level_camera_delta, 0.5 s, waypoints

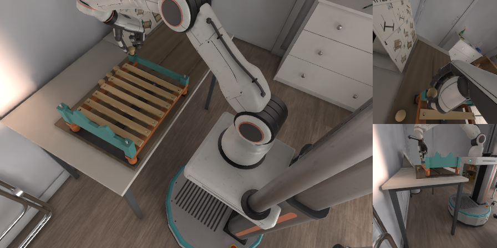R -207 679 848, 0 100 -1, 74 1 67, 34, tips 21 39 177, 33 94 178, 9 94 178, -14 57 94, -30 56 84. Base. Camera 1617, 7 84 54, 100 -8 0

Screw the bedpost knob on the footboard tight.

R499500498501398501491t500505500i500496500m500495500r500500500l500500499 B500500500
